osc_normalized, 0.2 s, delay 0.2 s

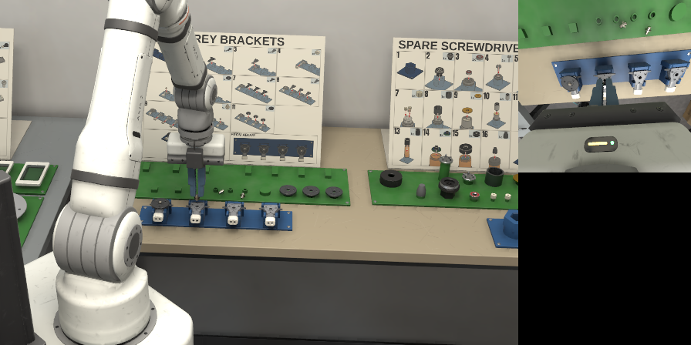R 444 205 69, 0 0 -100, 68 -74 0, 5. Base. Camera -545 -913 1024, 62 59 -52, 70 -71 2

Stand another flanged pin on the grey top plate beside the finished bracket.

[0.000, 0.000, -0.051, 0.000, 0.000, 0.000, 1.00, 0.000, 0.000, 0.000]
